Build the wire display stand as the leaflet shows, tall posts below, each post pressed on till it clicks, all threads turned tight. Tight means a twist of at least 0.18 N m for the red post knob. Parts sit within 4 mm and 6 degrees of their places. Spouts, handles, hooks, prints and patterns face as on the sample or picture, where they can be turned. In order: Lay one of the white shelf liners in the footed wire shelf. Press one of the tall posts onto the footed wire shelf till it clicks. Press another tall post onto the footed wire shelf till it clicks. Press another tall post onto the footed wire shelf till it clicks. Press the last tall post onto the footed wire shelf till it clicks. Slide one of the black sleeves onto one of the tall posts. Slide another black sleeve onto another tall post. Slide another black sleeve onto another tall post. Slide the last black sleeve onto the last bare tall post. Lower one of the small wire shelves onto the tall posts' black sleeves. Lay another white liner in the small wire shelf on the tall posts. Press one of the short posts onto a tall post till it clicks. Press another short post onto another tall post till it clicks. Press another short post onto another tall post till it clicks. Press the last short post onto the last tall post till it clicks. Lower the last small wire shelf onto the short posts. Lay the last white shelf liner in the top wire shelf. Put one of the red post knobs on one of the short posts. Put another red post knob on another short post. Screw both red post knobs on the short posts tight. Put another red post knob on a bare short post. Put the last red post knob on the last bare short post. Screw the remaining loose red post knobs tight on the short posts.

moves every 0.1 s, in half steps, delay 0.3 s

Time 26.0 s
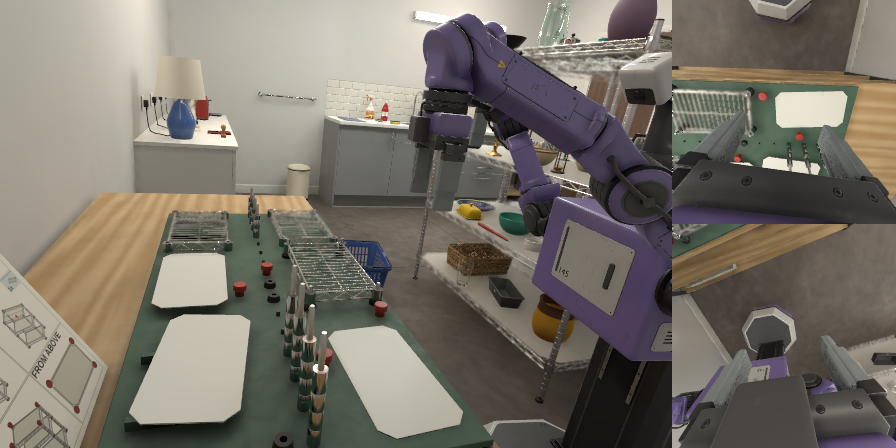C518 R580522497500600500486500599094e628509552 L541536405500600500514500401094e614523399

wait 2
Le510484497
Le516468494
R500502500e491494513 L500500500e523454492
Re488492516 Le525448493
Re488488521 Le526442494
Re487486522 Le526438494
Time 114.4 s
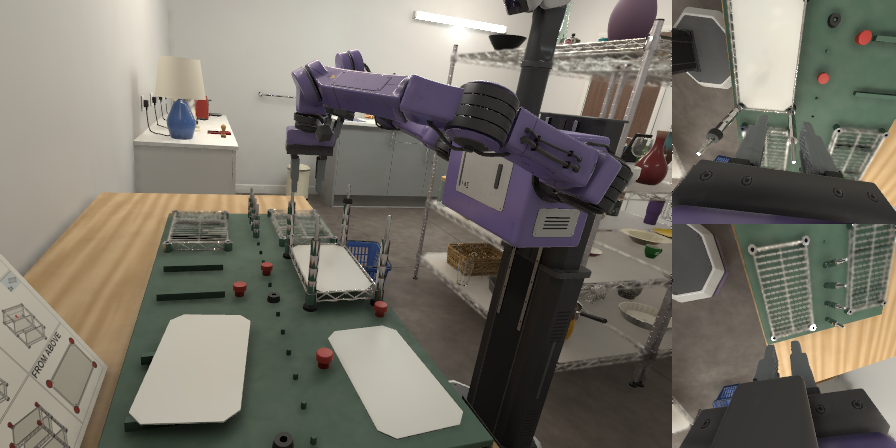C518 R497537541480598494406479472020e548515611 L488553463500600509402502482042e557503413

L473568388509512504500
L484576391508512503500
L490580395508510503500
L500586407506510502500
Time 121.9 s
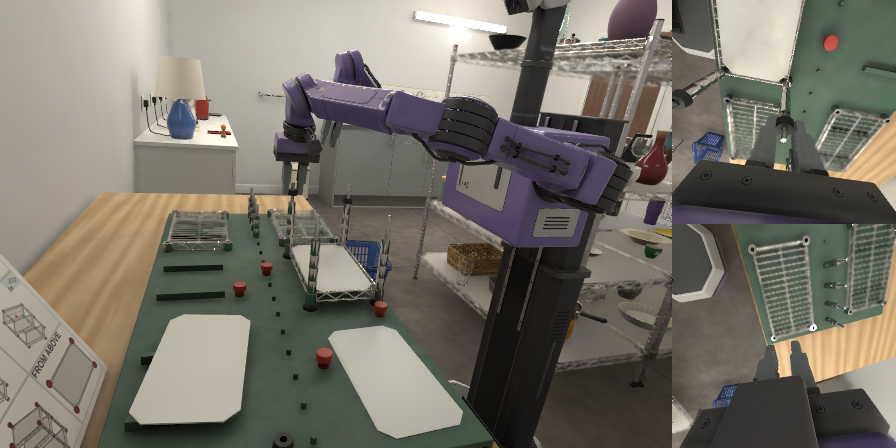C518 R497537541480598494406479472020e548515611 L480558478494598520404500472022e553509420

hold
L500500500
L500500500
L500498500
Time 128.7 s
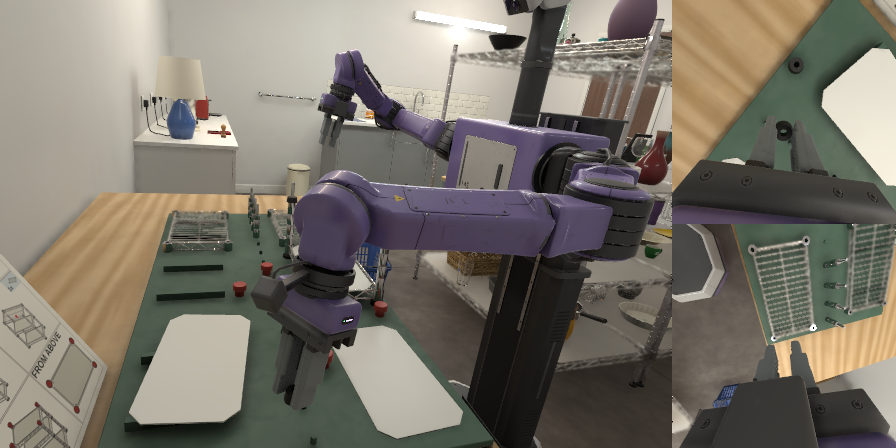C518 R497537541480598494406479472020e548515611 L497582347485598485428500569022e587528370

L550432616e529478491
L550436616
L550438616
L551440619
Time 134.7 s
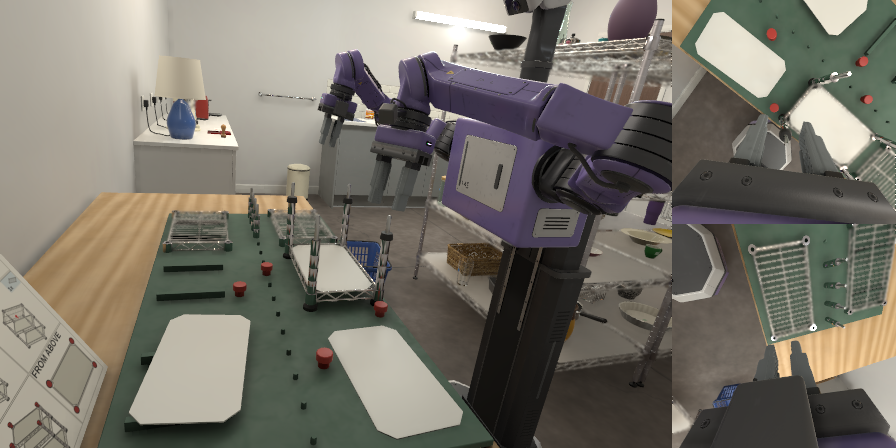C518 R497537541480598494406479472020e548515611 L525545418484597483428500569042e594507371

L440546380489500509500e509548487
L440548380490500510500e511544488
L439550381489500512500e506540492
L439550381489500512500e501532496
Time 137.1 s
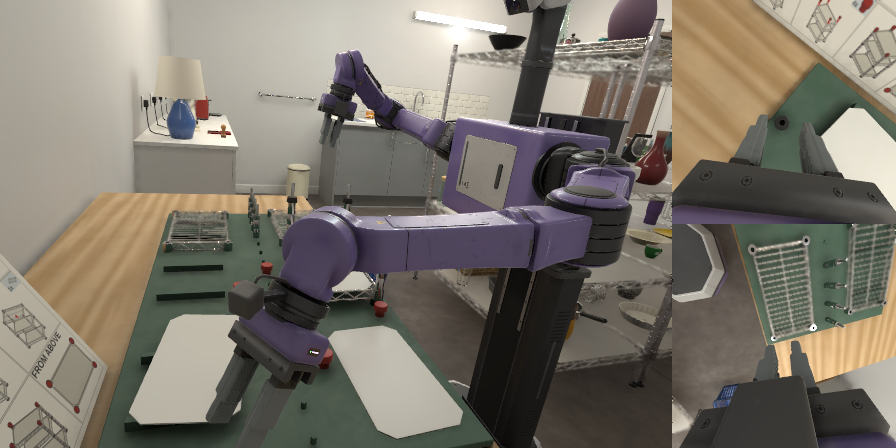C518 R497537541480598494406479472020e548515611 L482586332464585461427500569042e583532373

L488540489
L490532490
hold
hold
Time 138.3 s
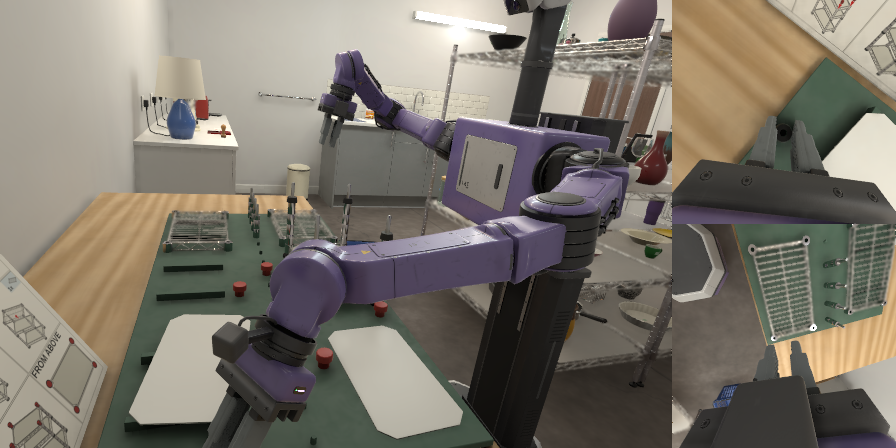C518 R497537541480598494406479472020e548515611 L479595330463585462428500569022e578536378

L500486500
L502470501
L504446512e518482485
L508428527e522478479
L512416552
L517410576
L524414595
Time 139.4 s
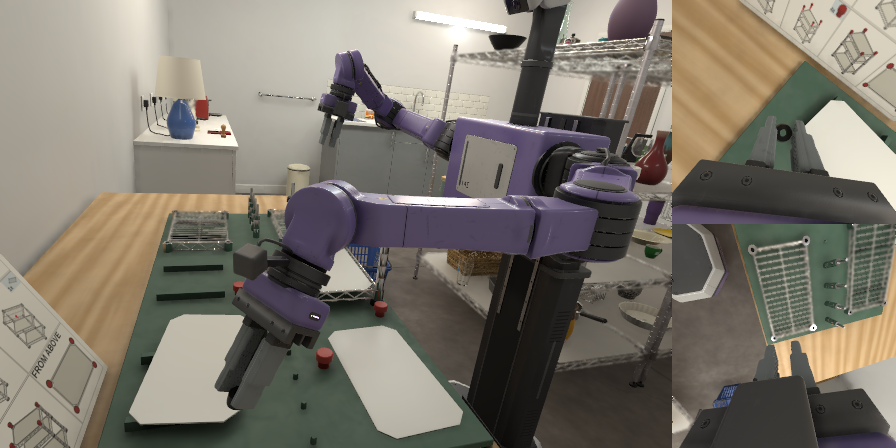C518 R497537541480598494406479472020e548515611 L481578341463584462428500569022e585529372

L529436618
L530438621
L528440623e489472509
L530442624e484472513
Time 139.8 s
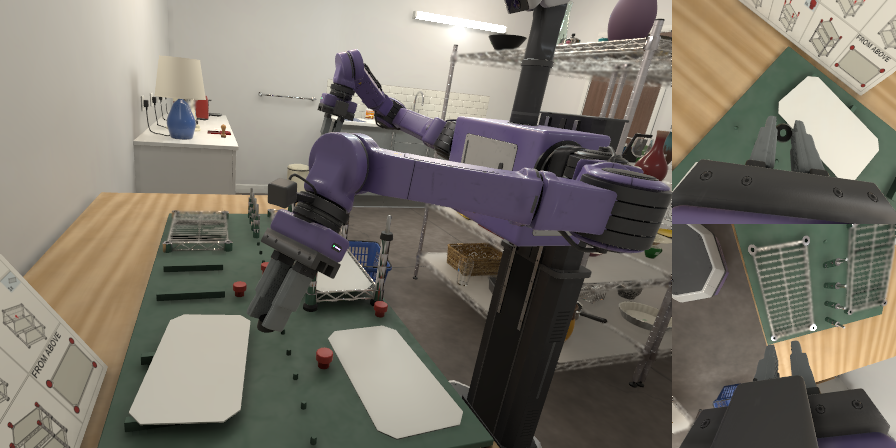C518 R497537541480598494406479472020e548514611 L486566359463584461428500569022e589525370

L530446624e478470517
L530446624e476462520
L529450626e469458527
L531452627e465454532
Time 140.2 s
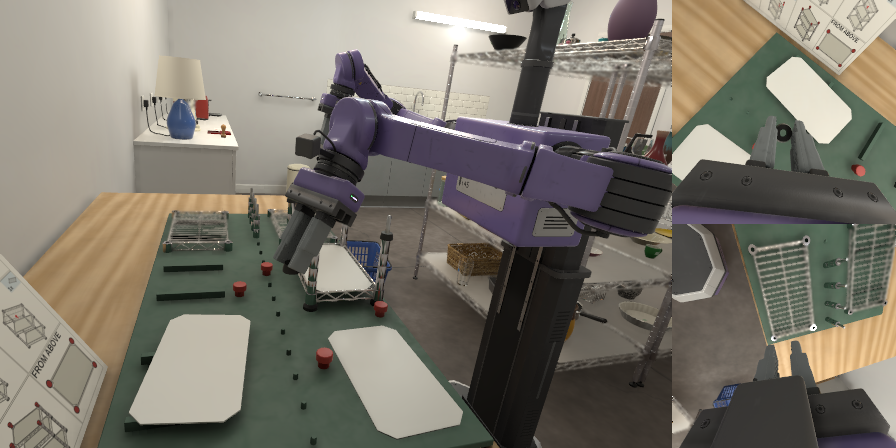C518 R497537541480598494406479472020e548515611 L490556379463584462428500569022e589520370

L531458630e461452538
L531464627e461452541
L529476618e463456542
L523490592
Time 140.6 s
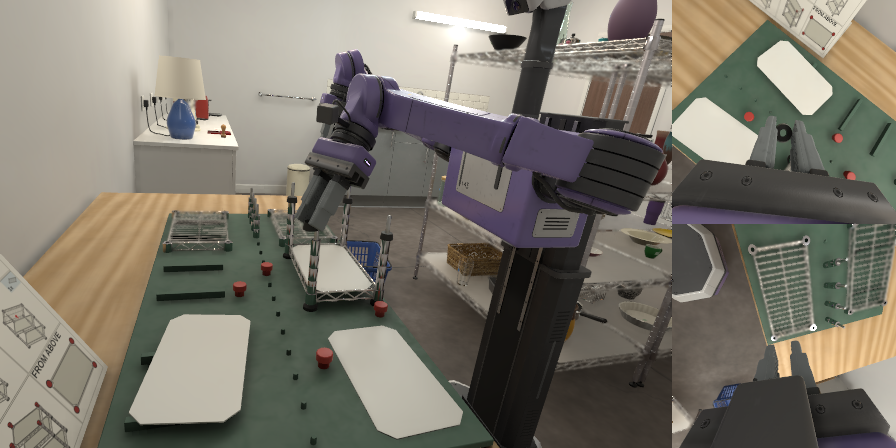C518 R497537541480598494406479472020e548515611 L495547399463585462428500569022e585513374

L515504562
L509510533
hold
hold
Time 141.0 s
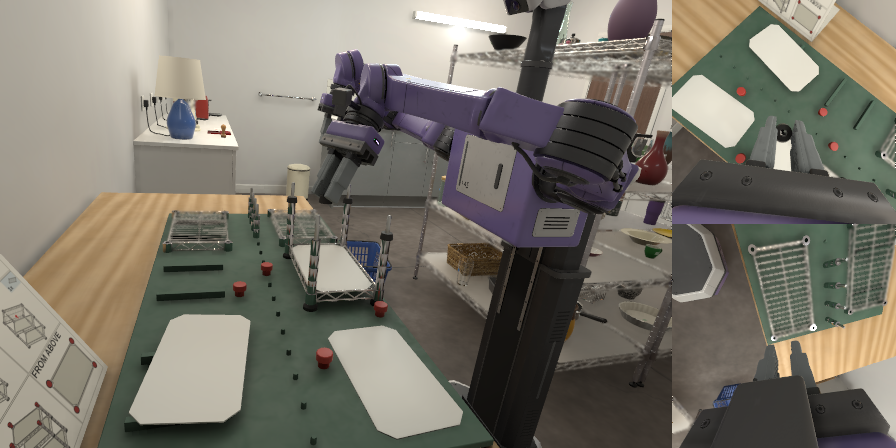C518 R497537541480598494406479472020e548515611 L500542418463585461428500569022e579506380

hold
hold
L493502495
L489504488
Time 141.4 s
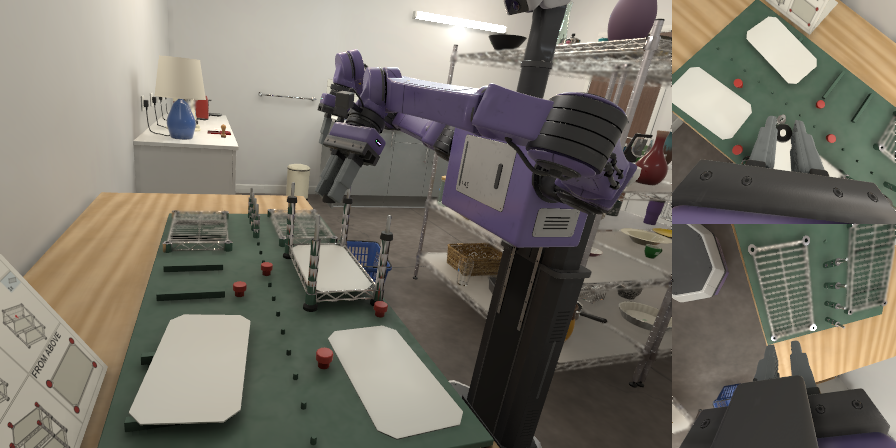C518 R497537541480598494406479472020e548515611 L501544422463585462428500569022e577505382

L481512479
L477518474
L481522479
L486522485
L495520494
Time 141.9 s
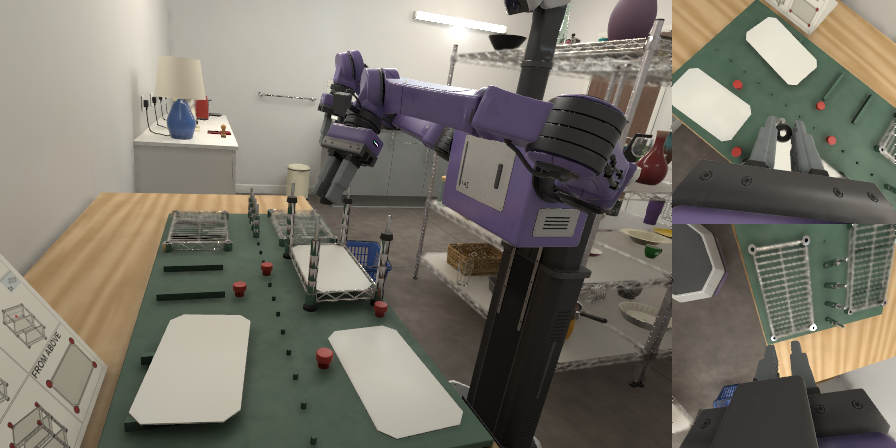C518 R497537541480598494406479472020e548515611 L499544421463585462428500569022e577506382

L497518498
L500514500
L500514500
hold
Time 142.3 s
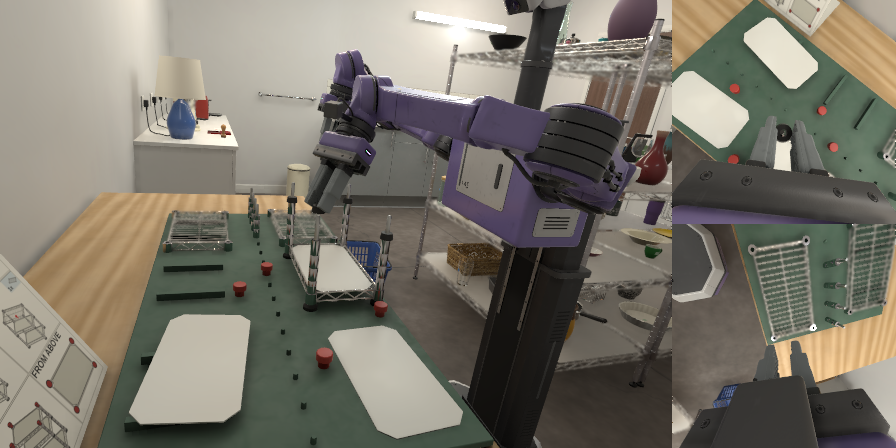C518 R497537541480598494406479472020e548515611 L496548418463585462428500569022e577508381

hold
hold
hold
L500506500e498510499
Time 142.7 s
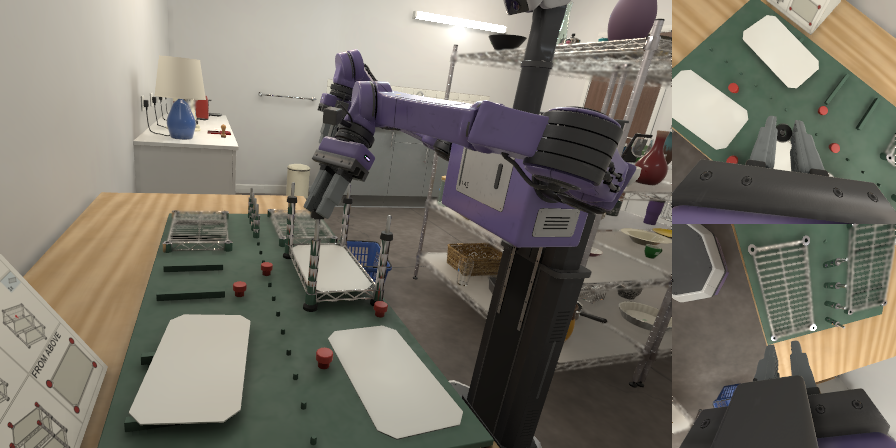C518 R497537541480598494406479472020e548515611 L496550418463585462428500569022e577509381

L500514500
L500524500
L500532500
L500540500
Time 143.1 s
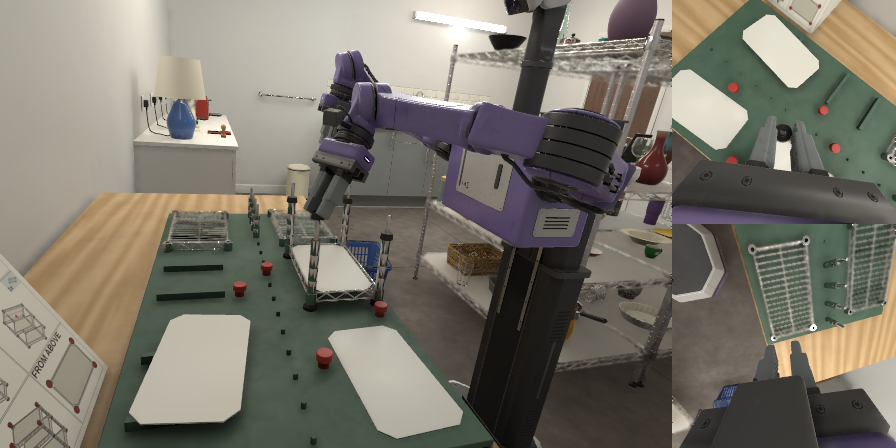C518 R497537541480598494406479472020e548515611 L496551418463585462428500569022e577510381

L500542500
L500536500
L502526501
L502516501
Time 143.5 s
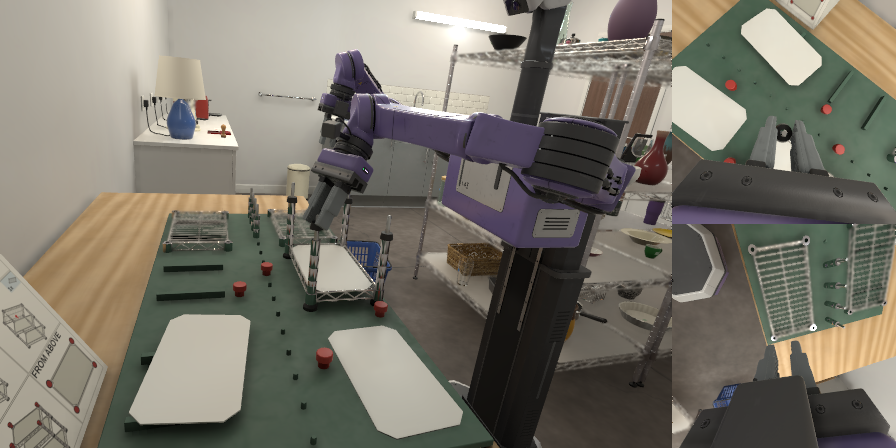C518 R497537541480598494406479472020e548515611 L496556418463585462428500569022e576512380

L502508501500500500520
hold
hold
hold
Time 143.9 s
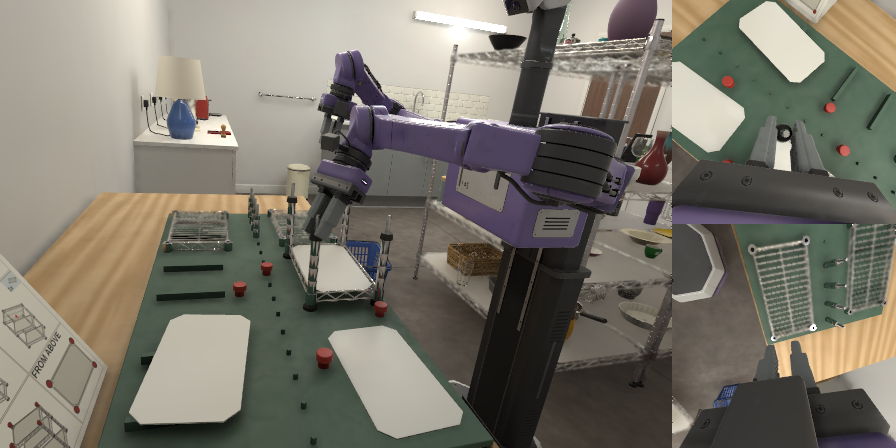C518 R497537541480598494406479472020e548515611 L496561418463585462428500569022e576514380

L500498500
L503486502e500500500
L507472507e503490500
L514448515e502478504
L518428520e504462508
L519420521e505456511
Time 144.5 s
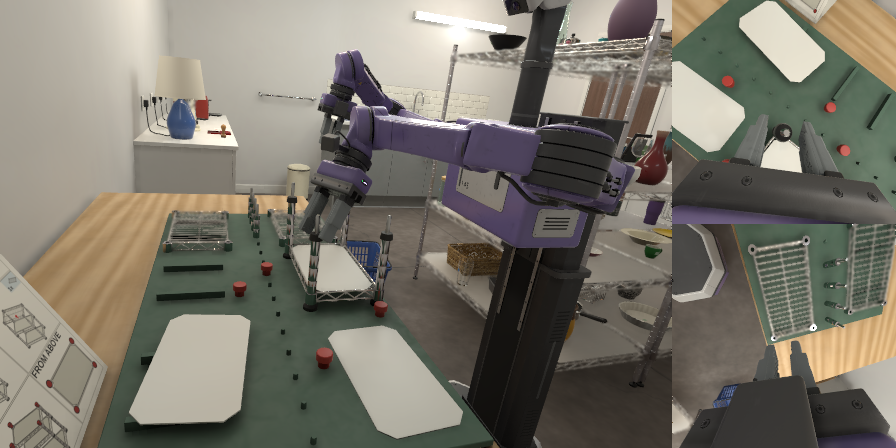C518 R497537541480598494406479472020e548515611 L497560418463585462428500569042e576514380

L517424517e505458511
L514436512e506464509
L509448509e504472508
L505466503
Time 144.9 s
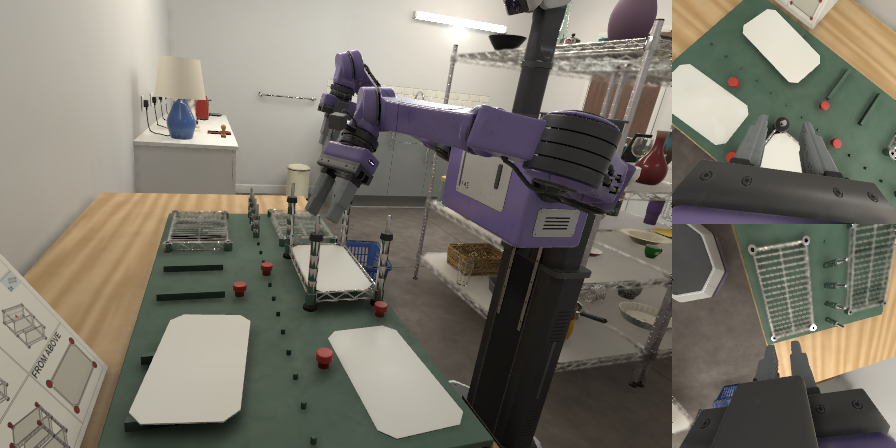C518 R497537541480598494406479472020e548515611 L499551421463585462428500569042e577509381

hold
hold
hold
hold
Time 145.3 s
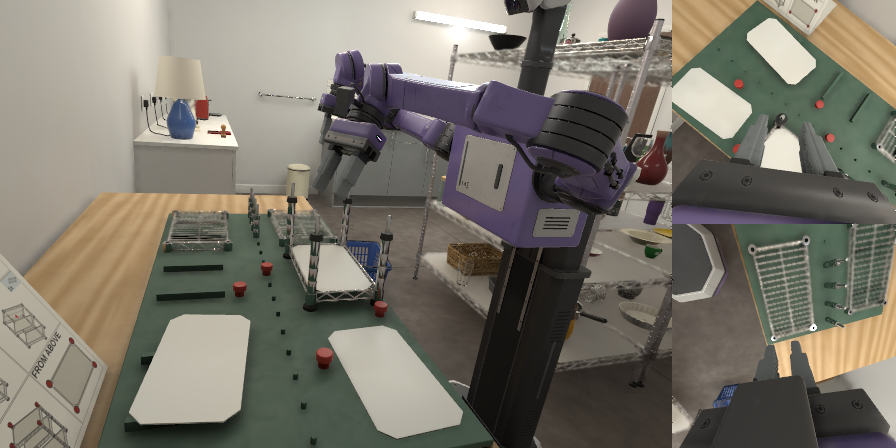C518 R497537541480598494406479472020e548515611 L501541423463585462428500569042e577504382

B501500499
B507500489
B517500472
R496502502 L495502504 B528499455
B534498446
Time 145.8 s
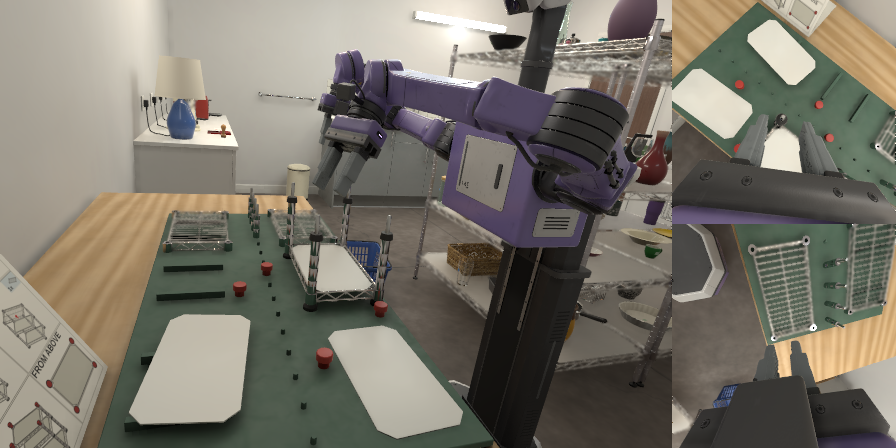C518 R497537541480598494406479472020e548515611 L501540423463585462428500569042e577504382

L491504506 B534498446
B527499457
B516500475
L511496495
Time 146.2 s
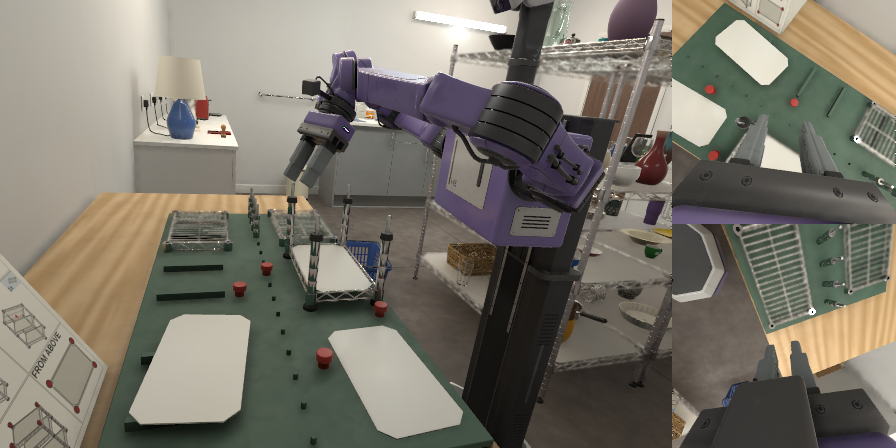C518 R492537554480598497404479484020e552515617 L482540436459585466437500577042e554504387

L510496492
R503498495
R498500499
hold
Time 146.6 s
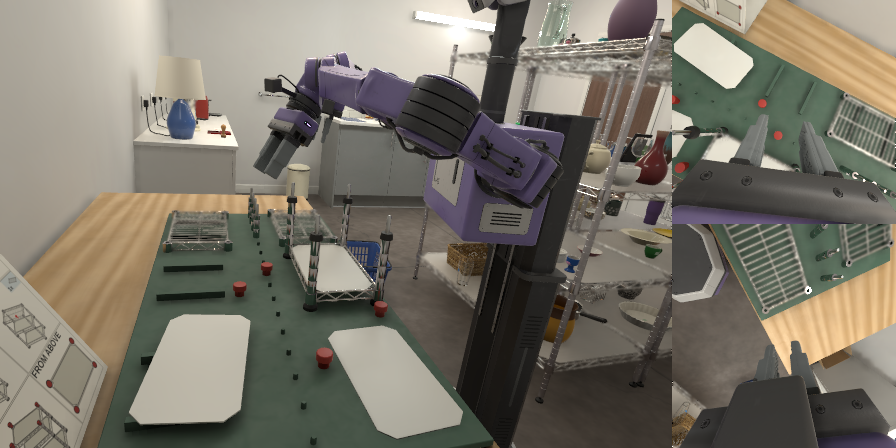C518 R489537564480598498402480492020e555515621 L469541447457585470443500582042e536504392

hold
hold
hold
hold
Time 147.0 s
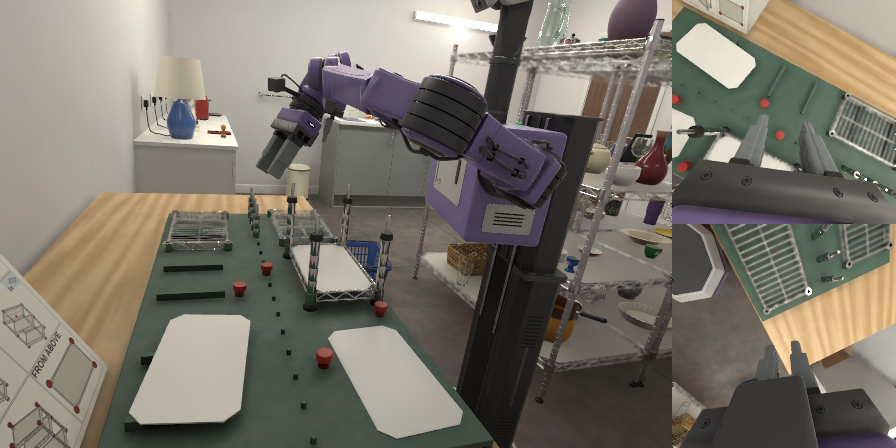C518 R490537563480598498402479492020e554515621 L470541446456585470443500582042e537504391

hold
R486502495499504502500 L488504506500502500478
R474506489497508500500 L475510512
R446518476493518503500 L448526525499506502500
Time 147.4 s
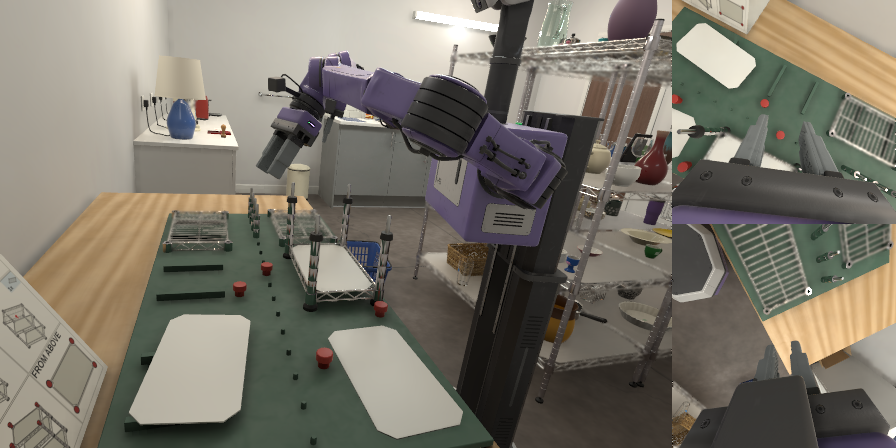C518 R490537563479598498403479492020e554515621 L470541446456585470443500582042e537504391

R421532469489528505500 L423544534498510503500
R406544463488538506500 L406562544499514504500e452552551
R402548463487542508500 L396570547499516504500e451562556
R406550463484544508500 L395576548498520506500e453566560
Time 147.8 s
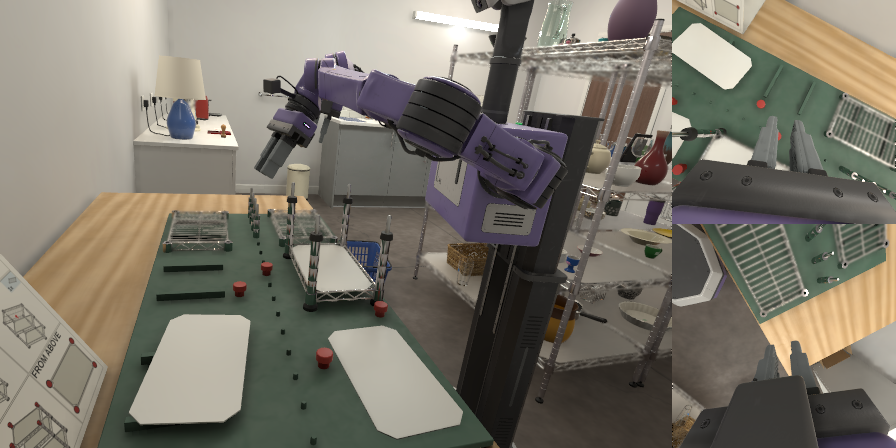C518 R486538561479598498402479496020e552514620 L467542448456585470444500583020e535505393

R410548464484546508500e451514468 L394578550497520508500e459562564
R417548466481546509500 L394580550497522508500e464562568
R418546467481546509500 L394582550499522509500
R420544468481544509500 L395582548499522509500
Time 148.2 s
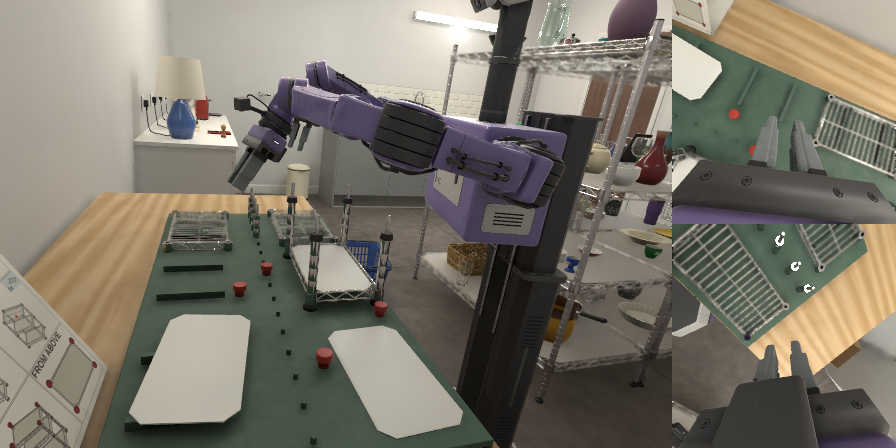C518 R471545556475597496405476519020e543514614 L451552455452584473451500587020e527513402

R423544467480544508500 L398584548499520509500
R424546469481544506500 L405584545497518508500
R423546470480544508500e460518460 L412582541497516508500e490552601
R423548470478544507500e462522461 L435570530497512508500
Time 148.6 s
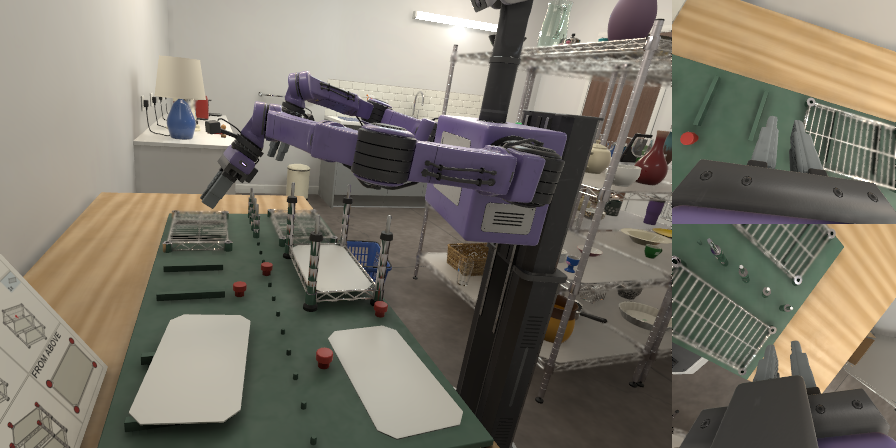C518 R457553550470595494414476545020e535516608 L433566463447582478462500592020e521523415

R421548469478544507500e461522455 L457554519498508506500
R423548467478544507500e460524452 L479530509
R421552466478544507500
R418556467477544505500 L497504500
